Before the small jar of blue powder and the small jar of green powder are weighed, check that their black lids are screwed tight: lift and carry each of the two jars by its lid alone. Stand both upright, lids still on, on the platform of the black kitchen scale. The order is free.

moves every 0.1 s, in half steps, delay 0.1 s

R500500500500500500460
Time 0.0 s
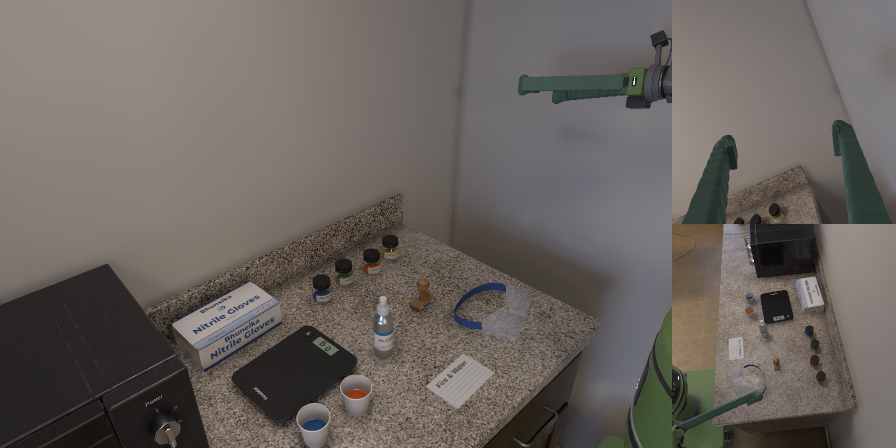C530 R614586531433522571574533559140e660498406

R492504497500498498460
R483512493500496498460
R463526488499492494500
R442542481500488490500
R427552476500486488460
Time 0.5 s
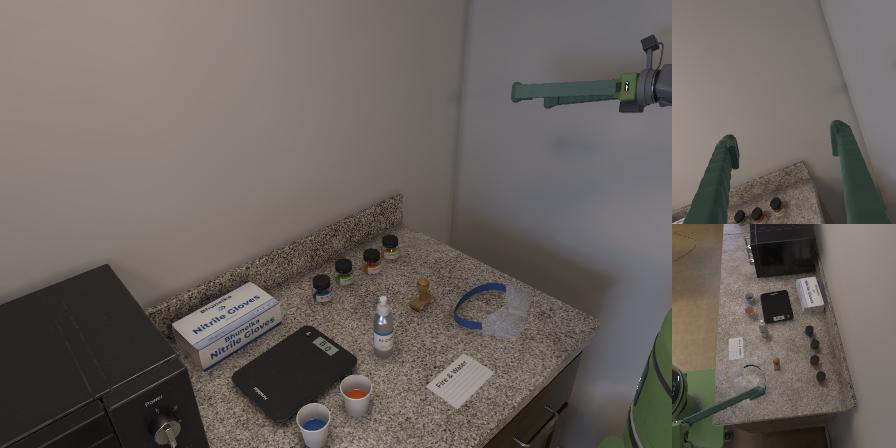C530 R608590529431524568572530562131e659498407

R419556473500484488460
R417558473500482488460
R420558471500482486460
R420558471500482486500
R418556471500482488500
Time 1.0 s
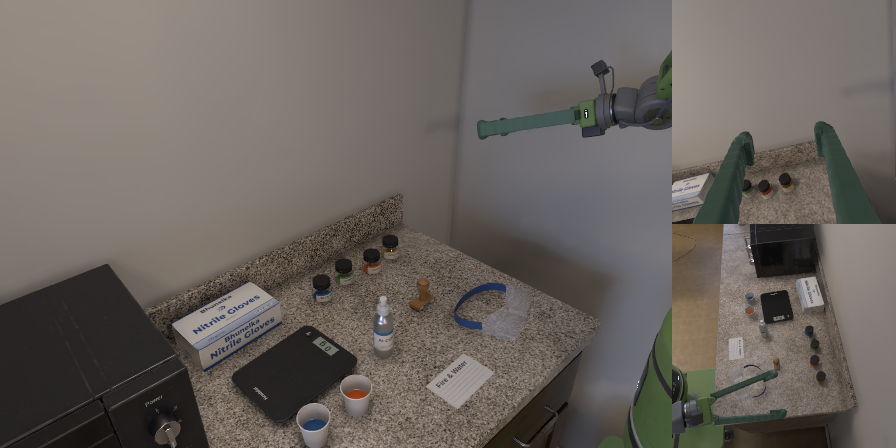C530 R585606521425533557565521573087e653501416

R417558473500482488500
R419560473500482486500
R420556471500482486500
R420556471498482488500
R420558471498484488500
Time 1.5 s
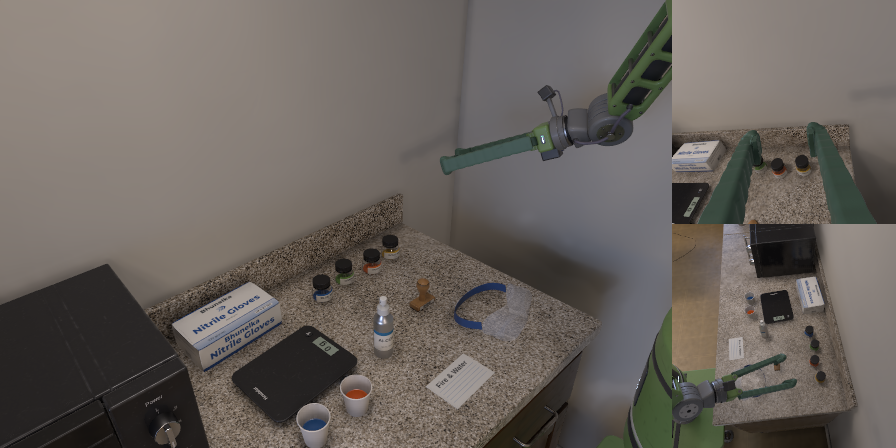C530 R562622513421543545554513583069e644506425

R419558473500484486500
R420556471500482486500
R420558471500482488500
R420558471500482488500
R420558471500484486500
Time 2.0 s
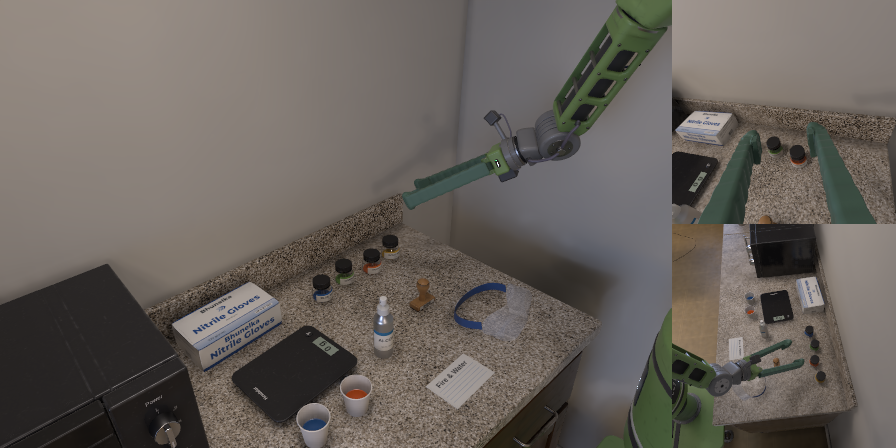C530 R539639506421553531541508591069e630513432

R421558473500484486500
R421558473500482488500
R421558473500484488500
R419558473500484488500
R419558473502484488500
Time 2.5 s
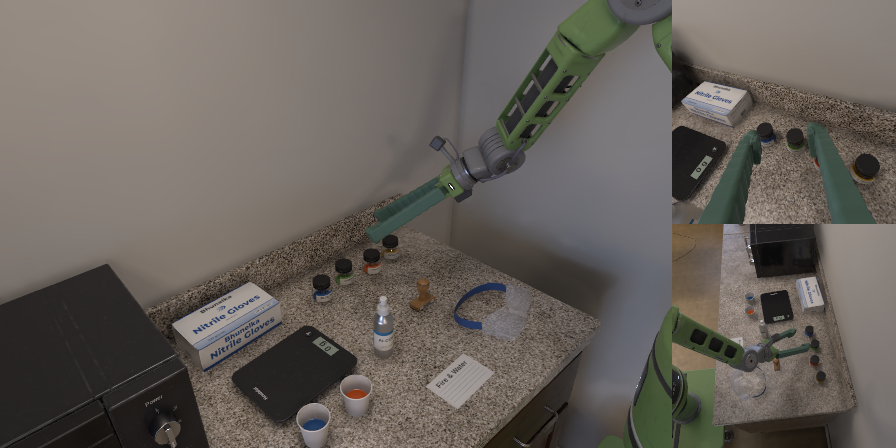C530 R517655498425563519527503596069e614523437

R421560475502484486500
R425556478500484488500
R430552481500484490500
R449544490501488492500
R466530495501494494500
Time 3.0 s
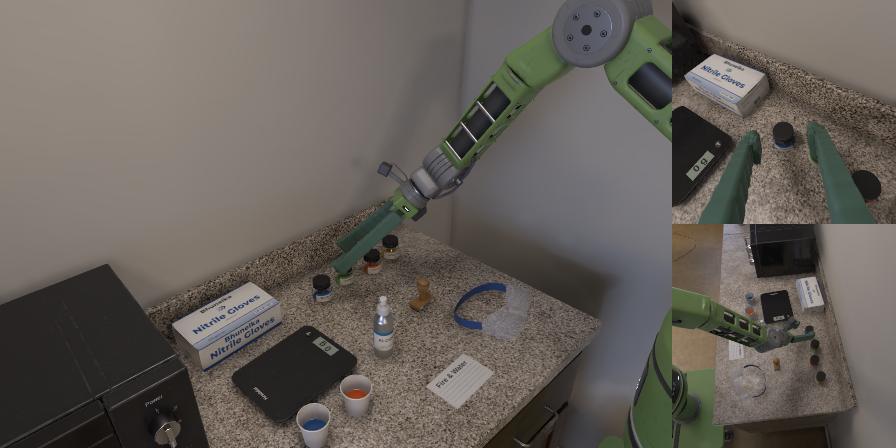C530 R496671492431572508511500599069e598537440

R484514498500498498500
hold
R500500502
R500500502500500500500
hold
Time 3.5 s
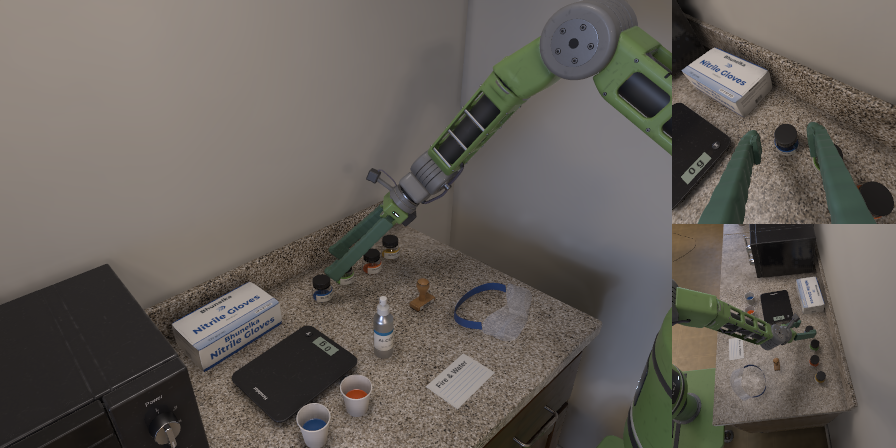C530 R493674492432573507510500600069e594542441

hold
R498500500
R490506500
R477516503
R467530505
R461538506
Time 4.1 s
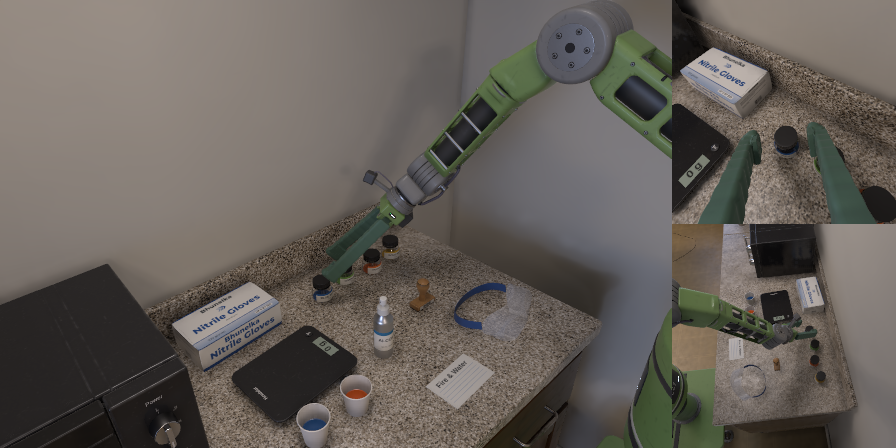C530 R490676492432573506509500600069e593544441

R465538505
R473534504500500502460
R484524501502500502460
R492514501502500500460
R496504501
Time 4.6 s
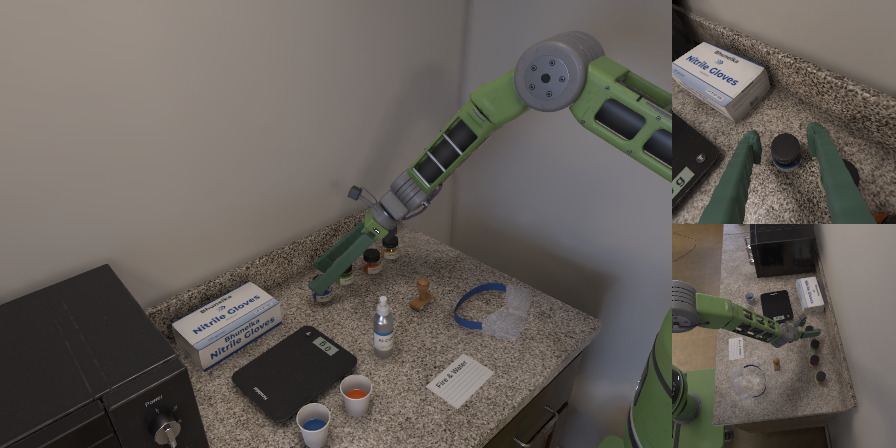C530 R482685493432573506509500600069e587554443

hold
R502500500500500500460
R502500500500500500460
R500500500500500500460
R500500500500500500460
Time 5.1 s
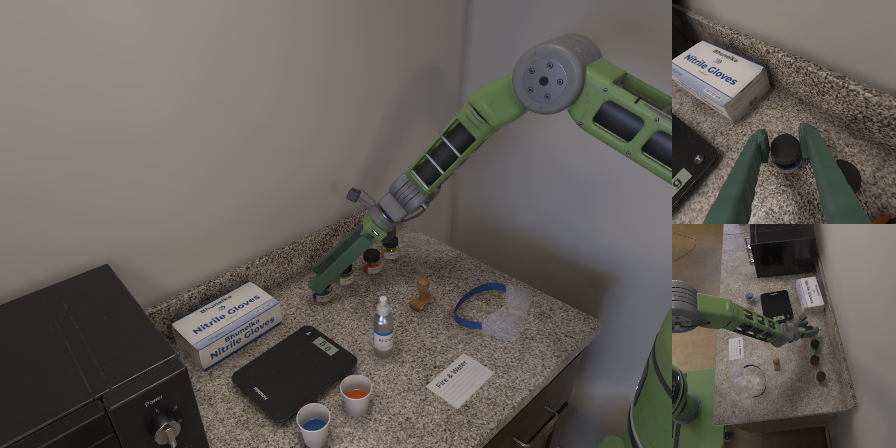C530 R482686493432573506509500600042e586555443

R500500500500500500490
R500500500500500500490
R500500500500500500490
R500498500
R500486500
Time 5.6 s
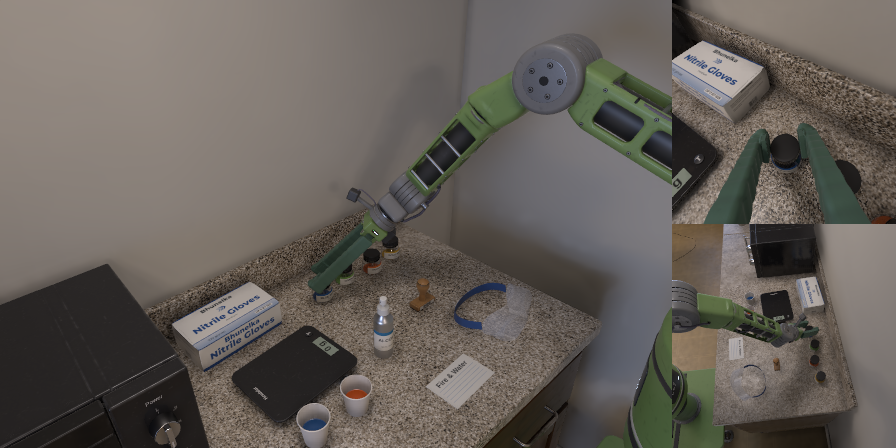C530 R482686493432573506509500600041e586555443

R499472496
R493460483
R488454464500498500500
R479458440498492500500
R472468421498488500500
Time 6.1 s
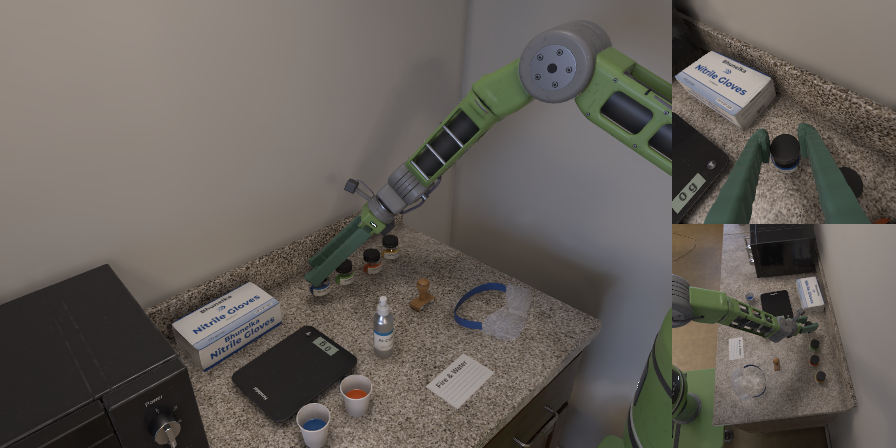C530 R480678489432573506509499600042e587548439

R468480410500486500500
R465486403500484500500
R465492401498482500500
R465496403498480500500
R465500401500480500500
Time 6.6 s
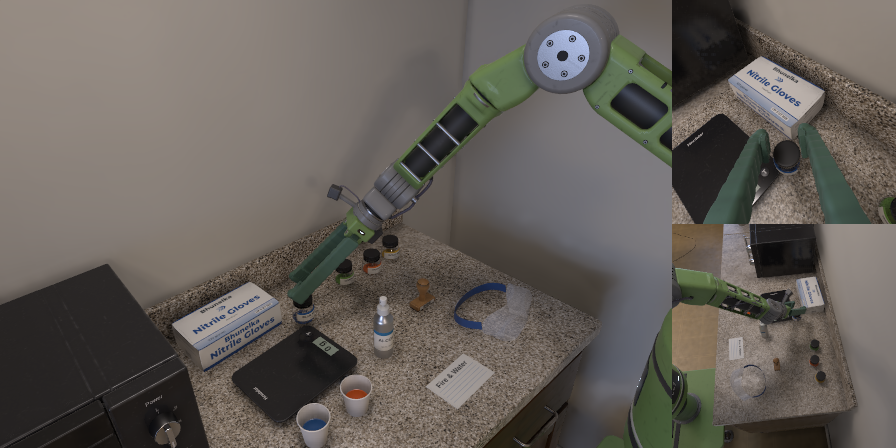C530 R471672464432573497495500600043e583543429

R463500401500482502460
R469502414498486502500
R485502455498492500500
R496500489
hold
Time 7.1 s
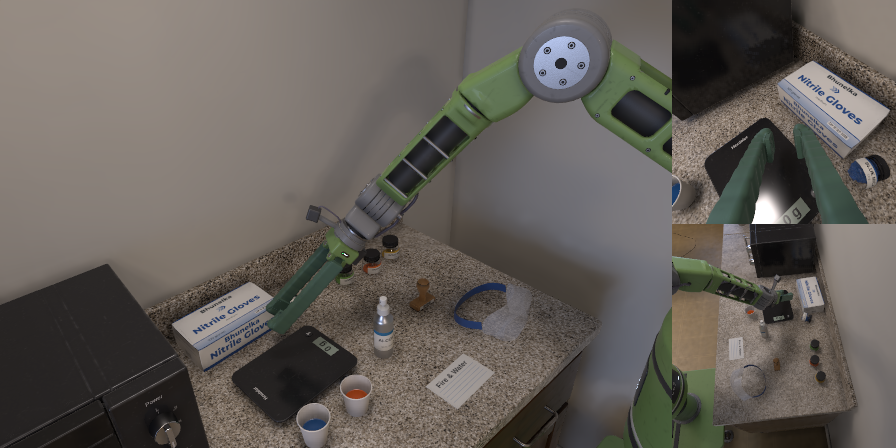C530 R463672442433573488482500598026e578543420

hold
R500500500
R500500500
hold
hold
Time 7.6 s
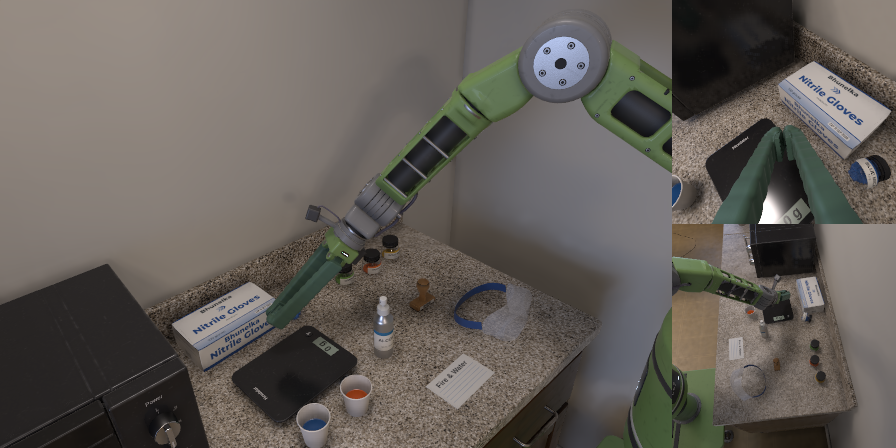C530 R463672442433573487481500598000e578543421

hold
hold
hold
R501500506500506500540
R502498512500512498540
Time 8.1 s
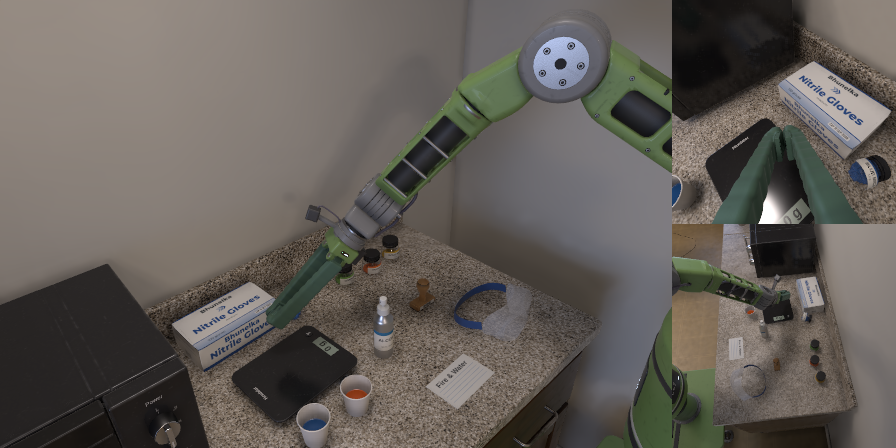C530 R463672442433573487481500598000e578543421

R501496520500520498540
R502498529500528498540
R505500535498534498540
R506498539499536496540
R506498539499536496500
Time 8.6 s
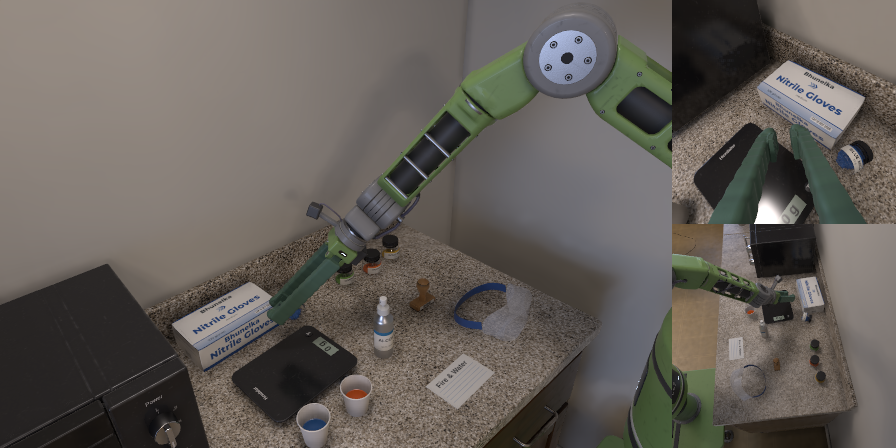C530 R463672449433574501503501600023e579541418

R504500539501536496500
R504502539499536496500
R504504539499538496500
R506504539497538495500
R502504539496536497500
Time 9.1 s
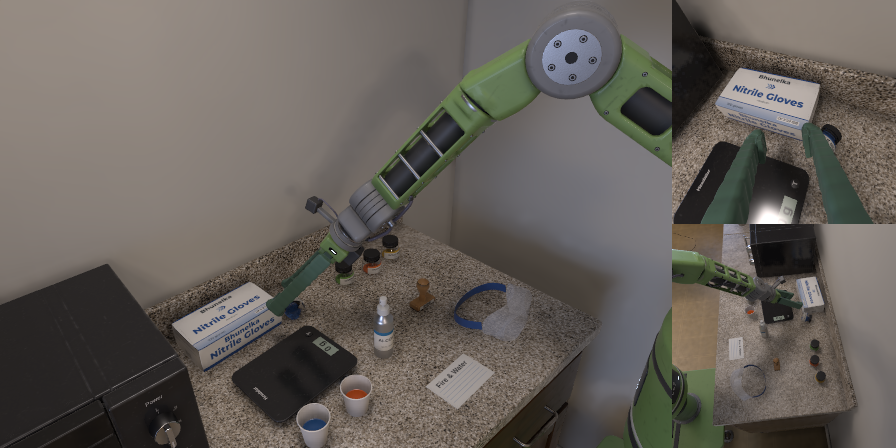C530 R465672460440577522537502593054e577540414

R502506539496536497500
R504508539495536495500
R504508537493536495500
R505510535490536496500
R505512533490534498500
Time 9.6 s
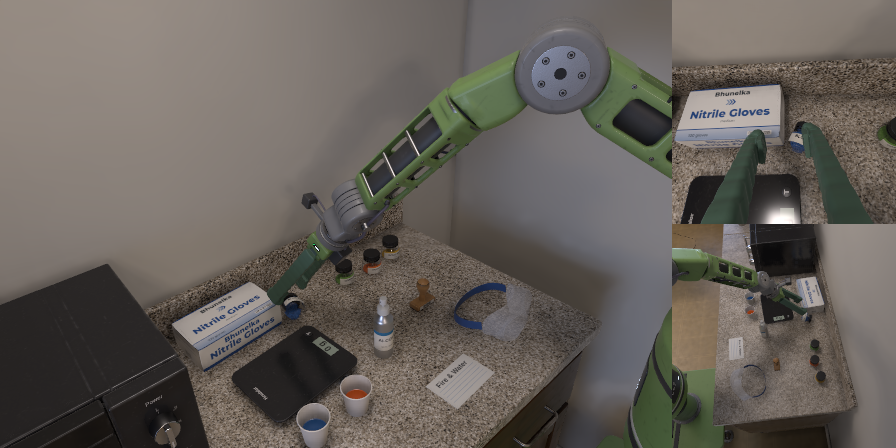C530 R467674470453581536567505574054e573545413

R503512533490534500500
R503512533488534500500
R503514533488534500500
R505514531488530500500
R504512527488526500500
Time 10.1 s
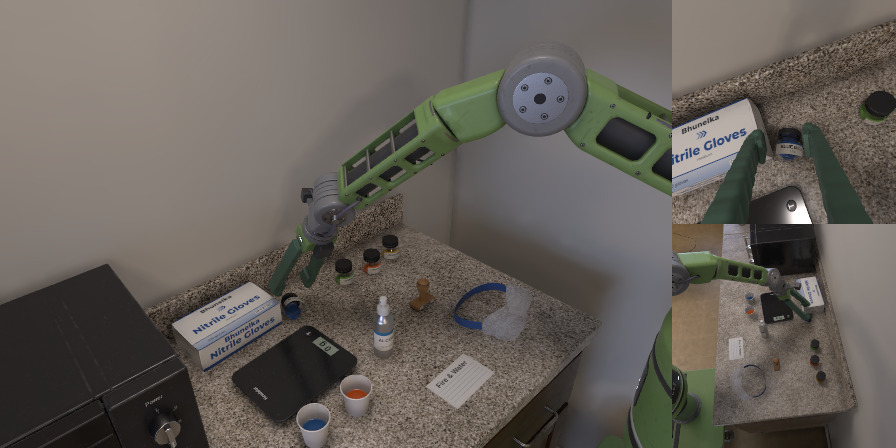C530 R468678479467586540587512548054e569553415

R503508519490520500500
R502506511494512501500
R499502504498506502500
hold
hold
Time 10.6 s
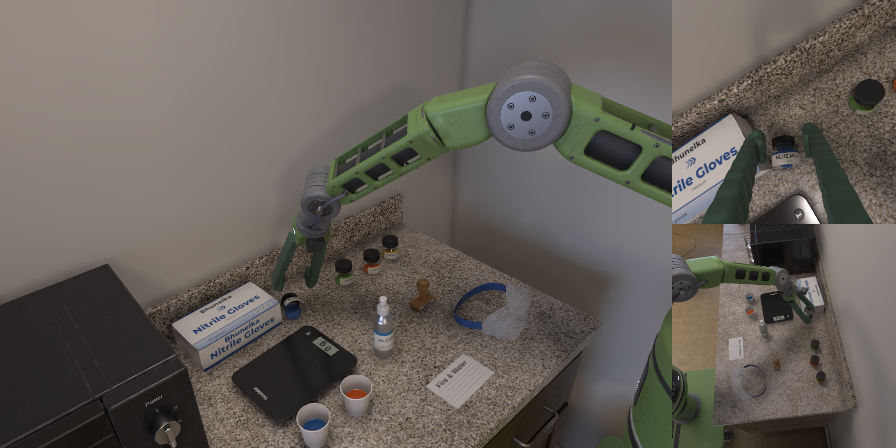C530 R469680483473589537594516532054e568559418

R498512502
R493524505
R486540510
R484548512498500500500
R486548510
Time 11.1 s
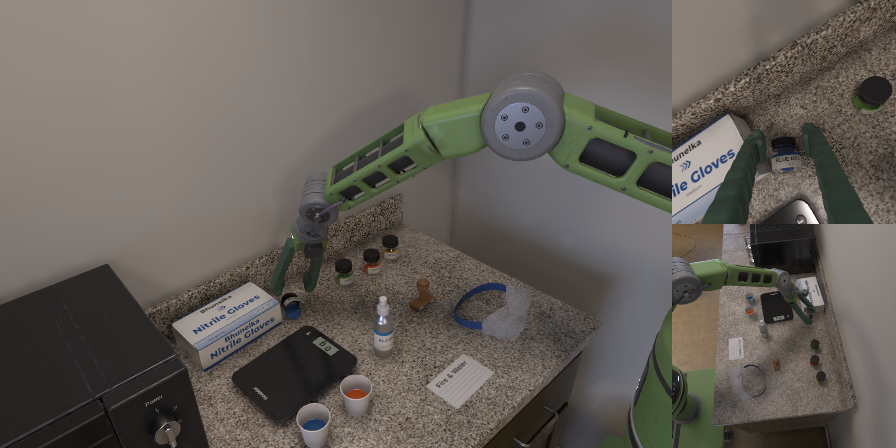C530 R467685485473589537594515532054e566564419

R490538511
R495524507
R497514506
hold
R500502500
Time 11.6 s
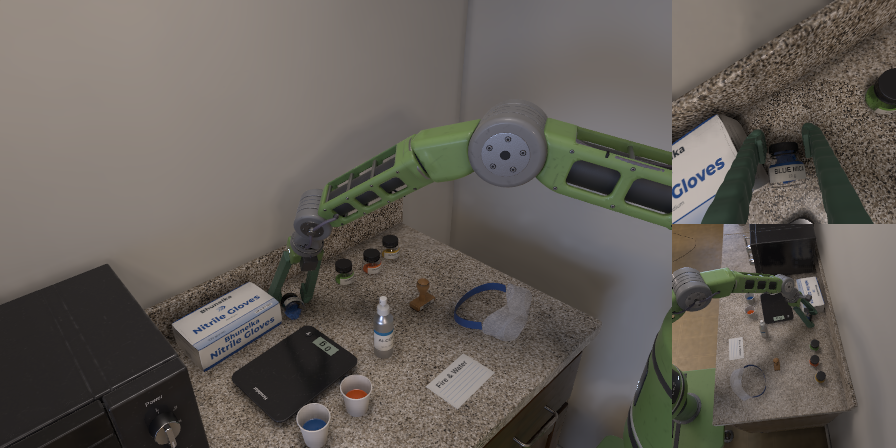C530 R465694487473589537594515531054e564574421

hold
R500500500500498500460
R500500500500498500460
R500500500500500500460
hold
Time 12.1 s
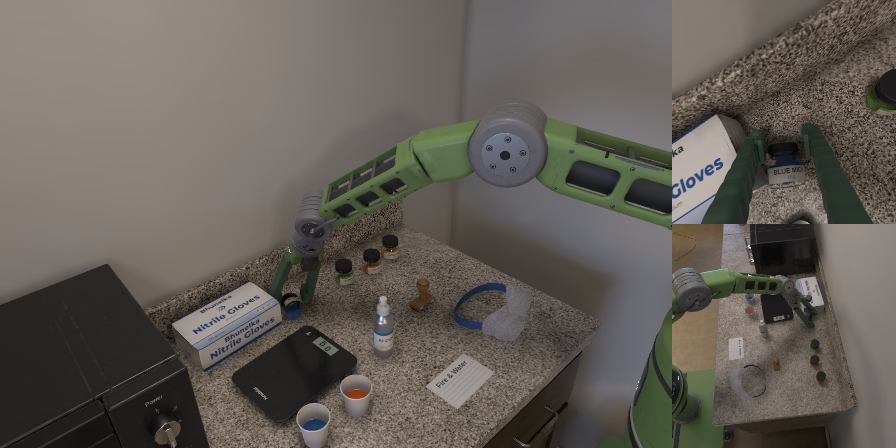C530 R465694487473589536593516532052e564574422

R500500500500500500460
R500502500500500500490
R500502500500500500490
R500502500500500500490
hold
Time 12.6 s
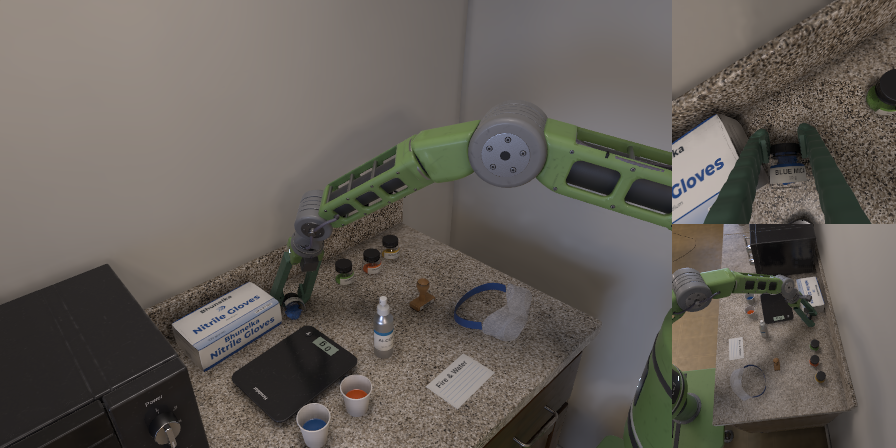C530 R464694487473589537593516532042e564574422

hold
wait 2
R504488501
R506474503502500500500
R510460504508490499500
R514462500514480498500
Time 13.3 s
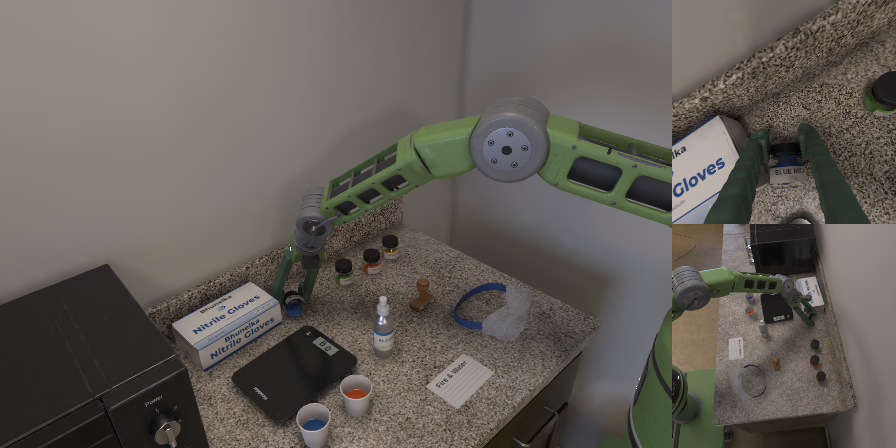C530 R465692487472589537593516532042e565571421

R517464497516474499500
R519468493517470497500
R522474491514470498500
R524478492512468500500
R524482490510466500500
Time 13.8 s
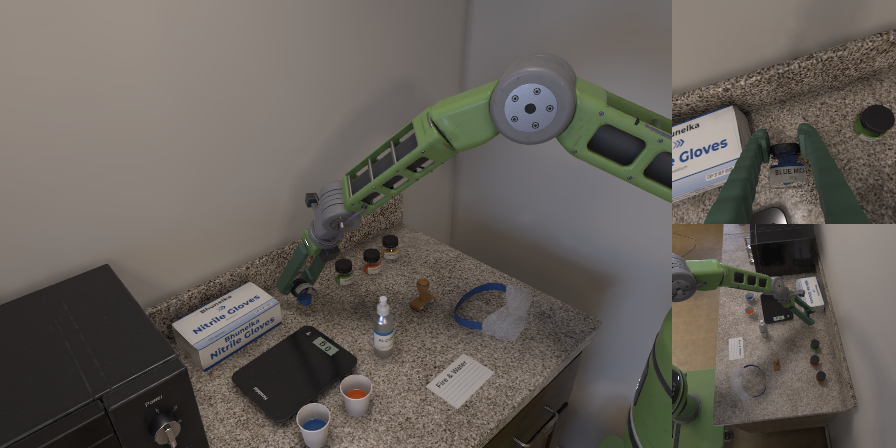C530 R470682486463583542582508556042e570555419

R525486486508466499500
R525492484506466501500
R527492484502466500500
R527496482500464502500
R527498482500464502500
